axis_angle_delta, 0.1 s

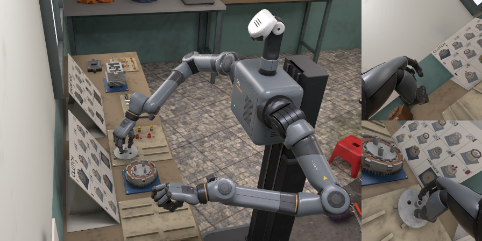R 570 -228 36, 0 1 -100, 85 53 1, 18, tips 17 23 124, 26 70 125, 6 44 75, -13 40 66. L 528 307 198, 64 -12 -75, -74 14 -66, 13, tips 17 -26 108, 26 -67 110, 6 -44 75, -13 -40 67. Base. Camera 731 1221 1154, -23 -80 -55, -97 25 4

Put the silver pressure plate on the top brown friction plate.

right position: 0.0 0.0 0.0; gripper: 1.5; thumb: 0.0 0.3 0.0; index: 0.0 -0.3 0.0; middle: 0.0 0.0 0.0; ring: 0.0 0.0 0.0
left position: 0.0 0.0 0.0; thumb: 0.0 0.0 0.0; index: 0.0 0.0 0.0; middle: 0.0 0.0 0.0; ring: 0.0 0.0 -0.1
